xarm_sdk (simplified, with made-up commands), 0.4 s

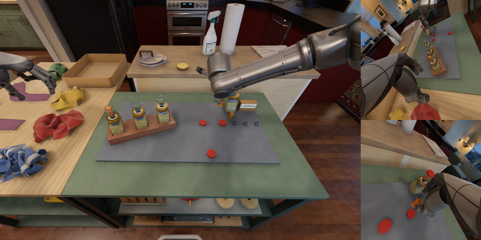R 700 -194 155, 0 0 -100, 69 -72 0, 6, tips 16 35 134, 17 66 135, 7 47 72, -11 45 64. L 545 481 305, 0 0 -100, -54 84 0, 67, tips 12 -9 134, 25 -93 136, 7 -93 135, -11 -43 71. Base. Head 0 46. Camera 136 2 599, 69 0 -72, 0 -100 0
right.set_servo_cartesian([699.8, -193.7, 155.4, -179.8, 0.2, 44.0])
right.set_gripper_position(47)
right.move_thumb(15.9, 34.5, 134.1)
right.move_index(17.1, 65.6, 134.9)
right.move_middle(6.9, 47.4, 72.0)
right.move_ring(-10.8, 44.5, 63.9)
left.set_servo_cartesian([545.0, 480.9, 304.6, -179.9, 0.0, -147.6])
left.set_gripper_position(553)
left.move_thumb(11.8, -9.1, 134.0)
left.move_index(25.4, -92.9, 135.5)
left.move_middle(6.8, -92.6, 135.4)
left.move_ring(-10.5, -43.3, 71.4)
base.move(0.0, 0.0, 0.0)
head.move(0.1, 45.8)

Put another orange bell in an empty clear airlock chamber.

right.set_servo_cartesian([691.0, -101.8, 194.2, -179.1, 0.2, 43.9])
right.set_gripper_position(0)
right.move_thumb(15.9, 39.3, 133.0)
right.move_index(17.6, 61.3, 133.9)
right.move_middle(6.8, 47.3, 72.7)
right.move_ring(-10.8, 44.6, 63.8)
left.set_servo_cartesian([545.0, 480.7, 305.0, -179.9, 0.0, -147.6])
left.set_gripper_position(555)
left.move_thumb(11.7, -9.4, 134.1)
left.move_index(25.4, -93.6, 135.5)
left.move_middle(6.1, -93.2, 135.4)
left.move_ring(-10.6, -43.9, 71.4)
base.move(-0.1, 0.0, 0.0)
